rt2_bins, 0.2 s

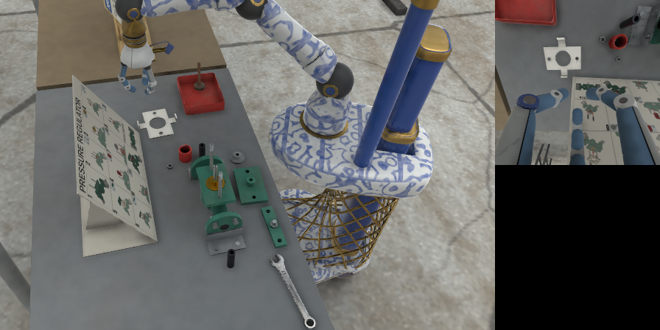R 620 118 208, 0 1 -100, 5 100 1, 33, tips 0 -24 147, 21 12 146, -22 12 147. Base. Camera 221 1095 1063, 4 -65 -76, -99 -14 7

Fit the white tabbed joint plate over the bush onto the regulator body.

0 143 115 96 128 128 130 197 128 128 128 128 128 128 128 128 128 128 128 128
